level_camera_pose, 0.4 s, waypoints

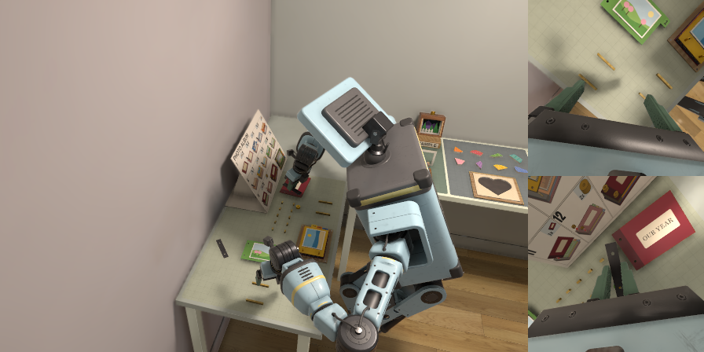R 121 1136 1390, -22 95 22, 71 0 71, 18. L 37 1108 873, -10 94 34, 97 1 26, 106. Base. Camera 1222, 0 61 79, 100 0 0
R530784597478595522571500571018 L509777468490594534597501526106 B500500500

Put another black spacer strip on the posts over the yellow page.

R534781561474595515553502585016
